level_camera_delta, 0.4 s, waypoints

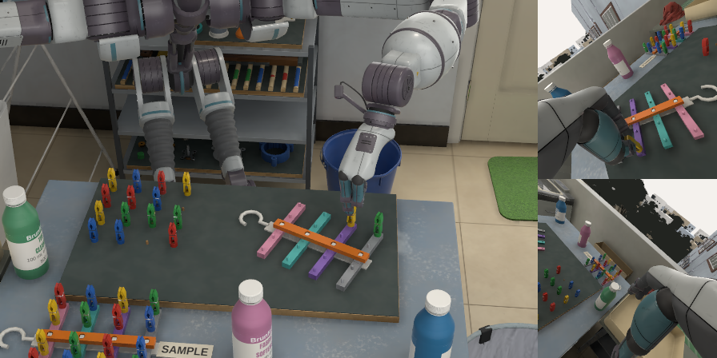R -567 877 1442, 0 100 0, 25 0 -97, 119, tips 21 -14 152, 30 130 154, 6 130 155. L 159 1150 1351, -3 100 -4, 34 5 94, 0, tips 21 -44 153, 24 -70 155, 9 -56 79. Camera 1240, -1 63 78, 100 1 0

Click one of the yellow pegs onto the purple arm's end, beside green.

R500500500 L503516499500500500500t505463484i507536482m500500500
